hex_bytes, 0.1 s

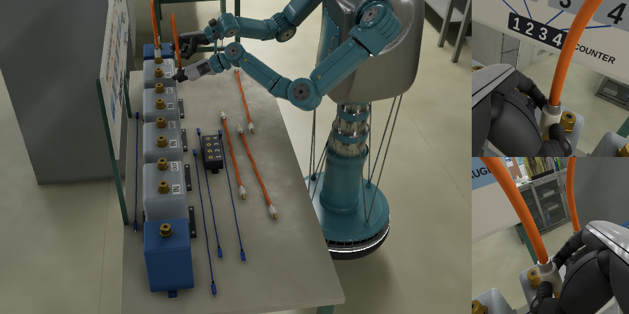R -223 949 1739, -52 53 -67, -80 -1 61, 7, tips 18 31 107, 18 61 108, 6 45 63. L -206 951 1613, -68 54 50, 61 3 80, 7, tips 19 -31 107, 18 -61 108, 6 -45 62. Base. Camera 1204, 0 63 78, 100 1 0

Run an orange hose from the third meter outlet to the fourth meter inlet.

8558798A07E98307D4FFF7F47F57FF8008008008008008008547818A182F7E284DFFF8007F37FE80480E7F1800800800800800800
